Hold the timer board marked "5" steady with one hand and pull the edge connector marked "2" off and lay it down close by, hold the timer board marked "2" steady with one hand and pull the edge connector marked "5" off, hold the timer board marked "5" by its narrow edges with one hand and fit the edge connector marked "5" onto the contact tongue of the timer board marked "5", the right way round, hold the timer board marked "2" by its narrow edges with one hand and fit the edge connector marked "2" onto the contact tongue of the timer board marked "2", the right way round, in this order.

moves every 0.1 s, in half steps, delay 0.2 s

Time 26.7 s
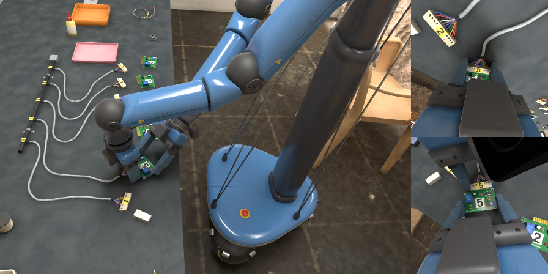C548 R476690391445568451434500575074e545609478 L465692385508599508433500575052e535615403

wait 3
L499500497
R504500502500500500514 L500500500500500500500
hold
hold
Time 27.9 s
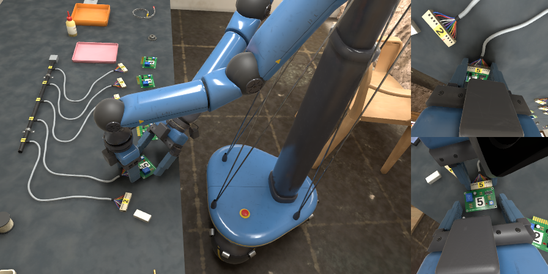C548 R476690392445568451433500575088e546610478 L465692385508599508433500574052e535615403

R513480520500502500500
R515474529500504500500
R510476545500514500500 L500498500500504500500
R502482561501524498500 L499498502500508500500
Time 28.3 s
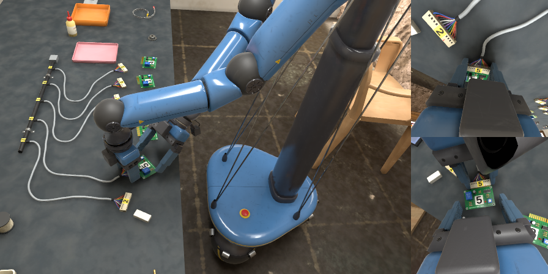C548 R478688394445568451434500575088e549614483 L465692385508599508433500574052e535615403

R493492574501532498500 L497500505500516500500
R487498582503540499500 L496500509500524500500
R486500584503542499500 L495500511500530500500
R486500580501538498500 L497500512500532500500
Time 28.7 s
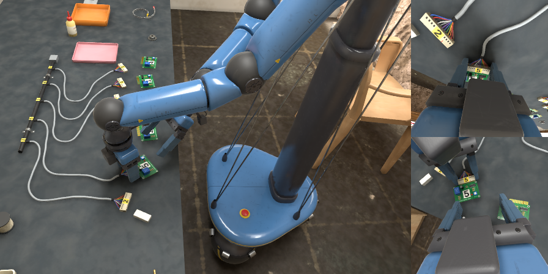C548 R478684407439569461447501585088e556620494 L465692385509599507439500579052e534614403

R490500562501530498500 L498498513500534500500
R494500539501520498500 L498498513500534500500
R498500519 L498502513500534500500
R499500506502504501500 L498504513500534500500
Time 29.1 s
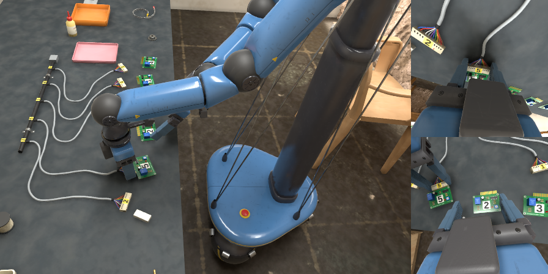C548 R476684423432570480473501596088e559622499 L464692388510599505460500591052e533614404

L499504511500530500500
L500504509500524500500
L501502507500514500500
L501502503500508500517
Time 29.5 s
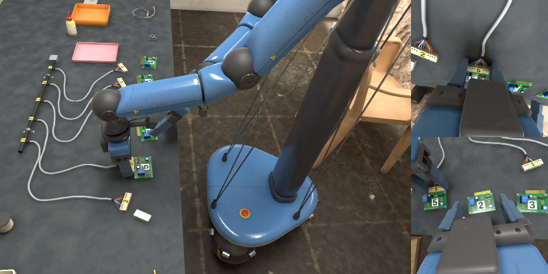C548 R475684426431571484477500597088e559622500 L464693390511599502484500599052e533614406

hold
hold
hold
hold
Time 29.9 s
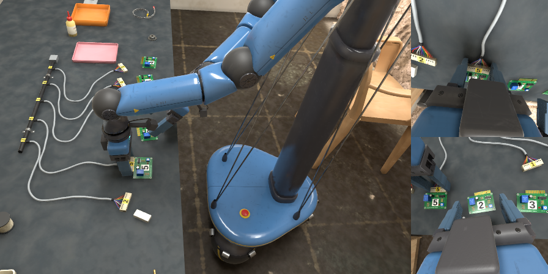C548 R475684426431571484477500597088e559622500 L464693391511599501492500600052e533614406

hold
hold
hold
L500492500
L501486498
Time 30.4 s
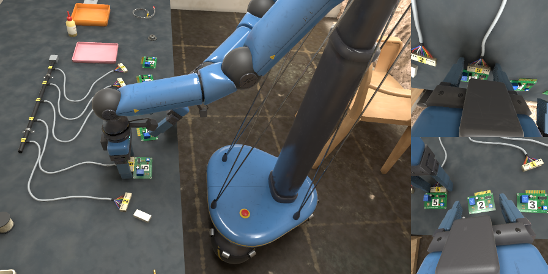C548 R475684426431571484477500597088e559622500 L464693391511599501492500600069e533614406

L501478489500502500500
L502472477500506500500
L503474457500510500500
L503484439499514497500
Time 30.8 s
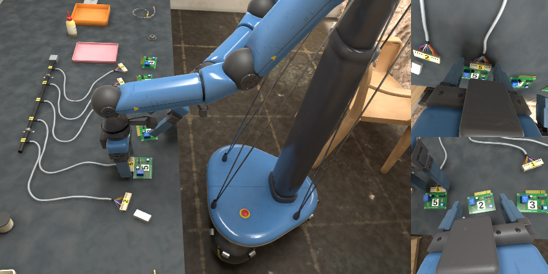C548 R475684426431571484477500597088e559622500 L464690390511599501493500600069e533614406

L502490428499516497500
L504496422500518496500
L504496424499518497500
L502496432499516497500
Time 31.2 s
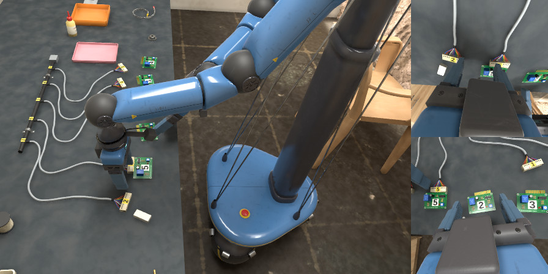C548 R475684426431571484477500597088e559622500 L465686376513599500504500600069e532613401

L503496453499512497500
L501496470498508499500
hold
L500498496
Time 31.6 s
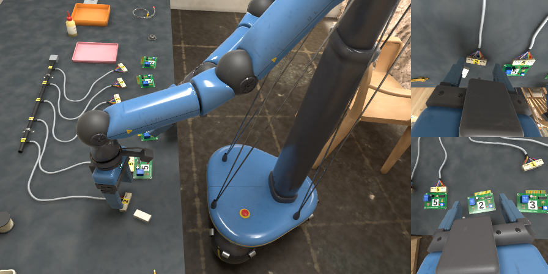C548 R475684426431571484477500597088e559622500 L465686363515599498515500599069e528608394

hold
hold
hold
R500504500 L500506500
R500512500500498500500 L499512502
